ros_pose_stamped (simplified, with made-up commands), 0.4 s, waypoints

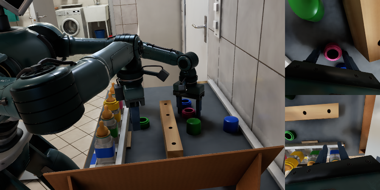R 390 -139 162, 0 0 -100, 17 -99 0, 33. L 586 151 29, 1 0 -100, -80 60 -1, 69. Base. Camera 434 -766 509, -3 92 -39, 100 -1 -8
right_pose: {position: {x: 0.3898, y: -0.1385, z: 0.1617}, orientation: {x: -0.996, y: -0.085, z: 0.000, w: 0.000}}
right_gripper: {position: 0.0328}
left_pose: {position: {x: 0.5856, y: 0.1506, z: 0.0292}, orientation: {x: -0.445, y: 0.896, z: -0.003, w: 0.003}}
left_gripper: {position: 0.0694}
base: {forward: 0.0000, left: 0.0000, turn_left: 0.000}

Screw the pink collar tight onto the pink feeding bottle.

right_pose: {position: {x: 0.3898, y: -0.1387, z: 0.1617}, orientation: {x: -0.996, y: -0.085, z: 0.000, w: 0.001}}
left_pose: {position: {x: 0.5854, y: 0.1506, z: 0.0264}, orientation: {x: -0.443, y: 0.896, z: -0.003, w: 0.003}}
left_gripper: {position: 0.0491}
base: {forward: 0.0001, left: 0.0001, turn_left: 0.000}
